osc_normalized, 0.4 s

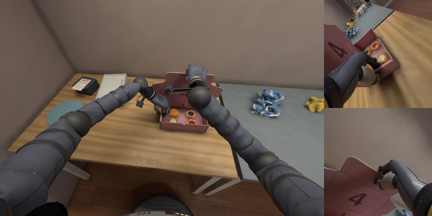R 631 -100 282, 66 -5 -75, 74 -6 67, 0, tips 16 42 124, 26 54 125, 6 54 126, -10 43 56, -22 42 51. L 574 29 61, -1 0 -100, 8 100 0, 5, tips 16 -36 124, 23 -56 125, 6 -56 125, -10 -43 56, -22 -42 51. Base. Head 3 50. Camera 126 4 654, 64 3 -77, 5 -100 0

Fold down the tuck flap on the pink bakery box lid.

[-0.084, 0.000, -0.099, -0.033, -0.441, 0.001, 1.00, 0.000, 0.000, 0.000, 0.000, -0.006, -0.006, 0.000, 0.000, 0.000, 0.000, 0.000, 0.000, 0.000, 0.000, 0.000, 0.000, 0.000, 0.000, 0.000, 0.000, 0.000, 1.00, 0.000, 0.000, 0.000, 0.000, 0.000, 0.000, 0.000, 0.000, 0.000, 0.000, 0.000, 0.000, 0.000, 0.000, 0.000, 0.000, 0.000, 0.000, 0.000, 0.000]
